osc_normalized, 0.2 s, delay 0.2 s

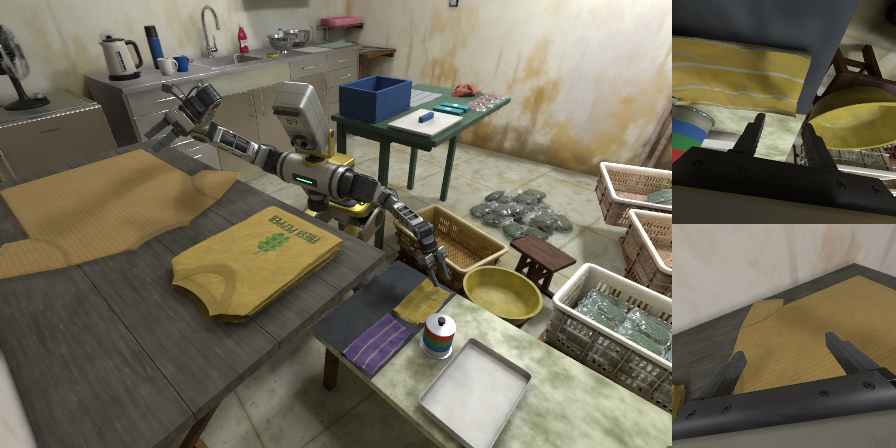R 515 -226 640, 81 -35 -46, -39 -92 1, 110. L -11 541 66, 14 53 -84, -95 30 3, 51. Base. Camera 1018 773 1003, -68 -47 -56, -56 83 -2

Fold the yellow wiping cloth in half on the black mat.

[0.000, 0.000, 0.000, 0.000, 0.000, 0.000, -1.00, -0.024, 0.003, -0.048, 0.021, -0.031, 0.099, 0.01, 0.000, 0.000, 0.000]
